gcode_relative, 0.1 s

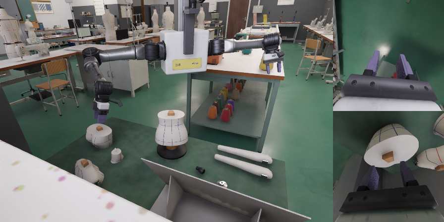R 370 -586 150, 12 -29 -95, 92 39 -1, 55. L 403 422 334, 25 13 -96, -44 -86 -24, 43. Base. Camera 1317 -409 647, -87 18 -46, 22 98 -3

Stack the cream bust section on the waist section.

T1 G91 G1 X-0.3 Y-0.7 Z-0.2
